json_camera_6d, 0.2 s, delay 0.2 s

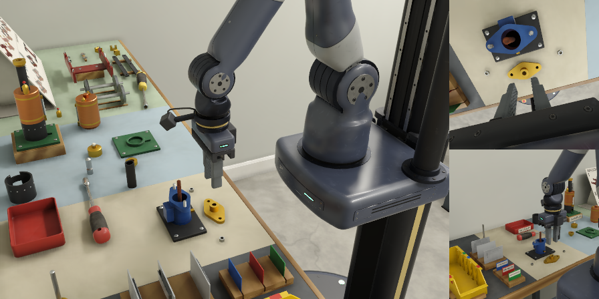R -24 57 993, 0 85 53, -41 -48 78, 26. Base. Camera 1519, 0 -85 -52
{"arm": {"position": [-0.024, 0.057, 0.993], "rotation": [-0.914, 0.214, -0.344, -0.405, -0.481, 0.778], "gripper": 0.026}, "base": [0.000, 0.000, 0.000]}

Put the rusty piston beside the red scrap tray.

{"arm": {"position": [-0.079, 0.035, 0.952], "rotation": [-0.914, 0.215, -0.343, -0.405, -0.480, 0.778], "gripper": 0.026}, "base": [0.000, 0.000, 0.000]}
